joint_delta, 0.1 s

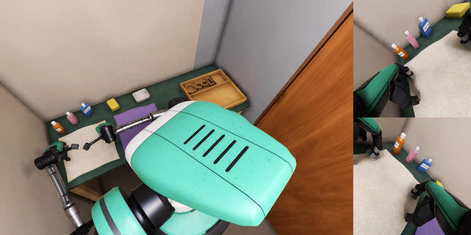R joints 66 4 -85 81 24 -81 80, 502 115 33, 1 0 -100, 100 0 1, 43, tips 15 18 124, 24 76 125, 6 76 125, -10 40 66, -21 39 60. L joints 18 29 -2 98 31 -72 -1, 541 312 33, 0 0 -100, -99 13 0, 44, tips 15 -18 124, 24 -76 125, 6 -76 125, -10 -40 66, -21 -39 59. Torso joints 283. Base. Camera -41 124 940, 38 -37 -85, -64 -77 4

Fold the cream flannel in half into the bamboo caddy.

R497502498500497506499501t500499500i500500500m500500500r500500500l500500500 L499499499495499506498501t500501500i500500500m500500500r500500500l500500500 B500500500
